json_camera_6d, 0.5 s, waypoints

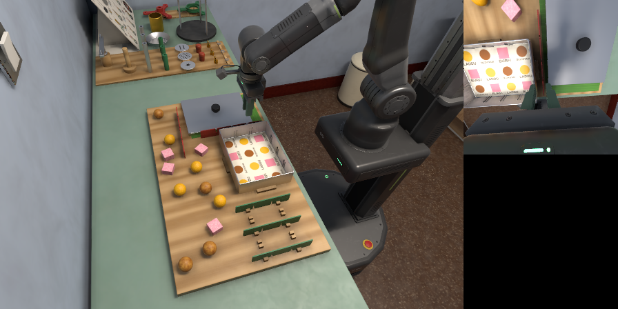R 50 -145 940, -3 64 77, -28 -74 61, 20. Base. Camera 749, 3 -64 -77
{"arm": {"position": [0.050, -0.145, 0.940], "rotation": [-0.958, 0.198, -0.207, -0.285, -0.740, 0.609], "gripper": 0.020}, "base": [0.000, 0.000, 0.000]}

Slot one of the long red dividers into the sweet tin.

{"arm": {"position": [0.049, -0.129, 0.969], "rotation": [-0.958, 0.198, -0.207, -0.284, -0.745, 0.604], "gripper": 0.020}, "base": [0.000, 0.000, 0.000]}
